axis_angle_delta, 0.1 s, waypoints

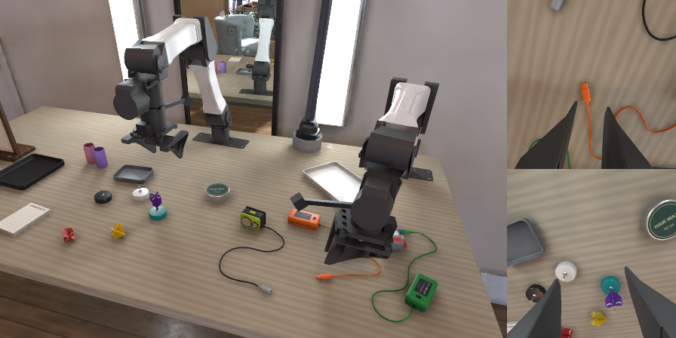R 399 -297 127, 1 -2 -100, 0 100 -2, 75. L 557 155 60, 6 -14 -99, -99 -13 -4, 33. Camera 1085 175 560, -81 -28 -52, -33 94 1

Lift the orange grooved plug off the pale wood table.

right position: 0.0 0.0 0.0
left position: 0.1 0.0 -0.1; rotation: 0.16 0.62 -0.77 0.9
